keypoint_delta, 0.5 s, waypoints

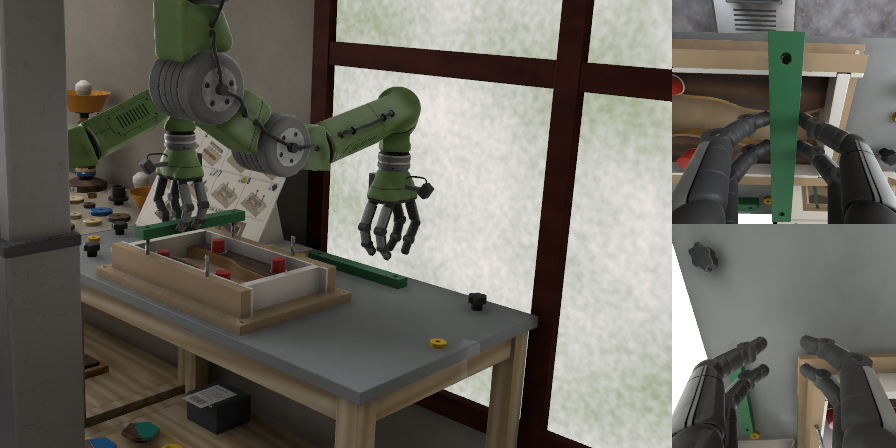R 117 439 1591, 0 100 0, -69 0 -73, 36, tips 18 -26 146, 18 26 147, -18 26 146, -18 -26 146. L -288 434 1698, 1 100 0, -73 0 68, 25, tips 18 20 146, 18 -21 146, -18 -21 146, -18 20 146. Base. Camera 1333, 1 24 97, 100 -4 0

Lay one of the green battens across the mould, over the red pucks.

R500500500503500503497500497t500500500i500500500m500500500r500500500 L499513500512499490490499510t500491497i500513496m500513496r500487496 B500500500
